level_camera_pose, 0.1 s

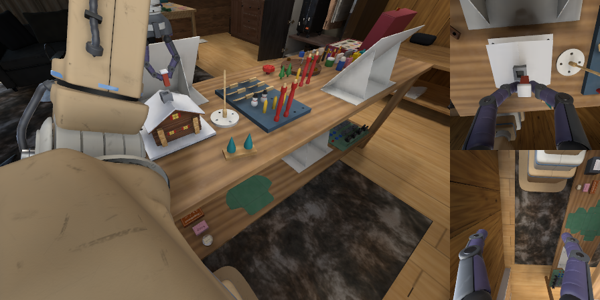R 370 232 -41, 0 100 0, -57 0 82, 126, tips 0 -74 146, 0 74 147. L -181 218 534, 1 100 0, 85 -1 52, 10, tips 0 13 145, 0 -13 146. Base. Head 55 45. Camera 443, 0 71 70, 100 0 0
R593558240500600500443500582126t500500500i500500500 L455554383501600500585499552010t500500500i500500500 B500500500 E500500

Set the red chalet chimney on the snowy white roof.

L452557383500600500584500554000t500482491i500527486
